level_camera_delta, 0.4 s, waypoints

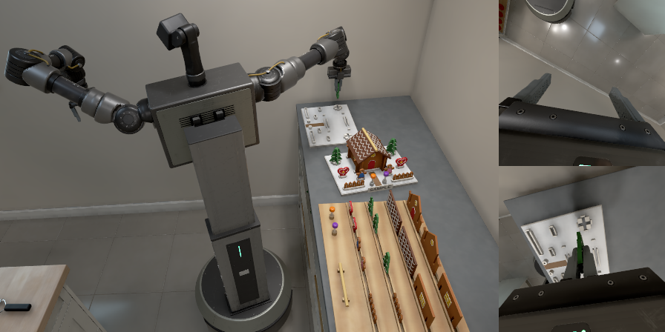R 366 1028 1685, 0 100 -1, 100 0 1, 7. L -794 856 1356, 0 100 0, -95 0 -30, 110. Base. Camera 1189, -7 67 74, 100 10 0

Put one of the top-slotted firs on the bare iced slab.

R510566522500500500497 L500500500 B500500501
